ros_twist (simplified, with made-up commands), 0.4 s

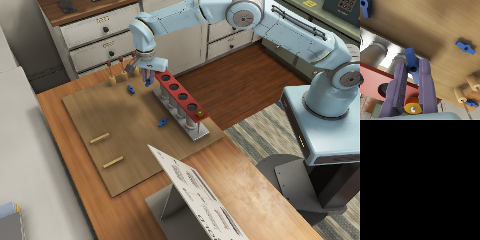R 717 -116 994, 7 16 -98, 93 -36 1, 17. Camera 640 693 1703, -4 -64 -76, -100 7 -2

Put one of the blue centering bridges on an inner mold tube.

twist: {linear: {x: -0.186, y: 0.144, z: 0.066}, angular: {x: -0.01, y: -0.01, z: 1.19}}
gripper: {position: 0.009}
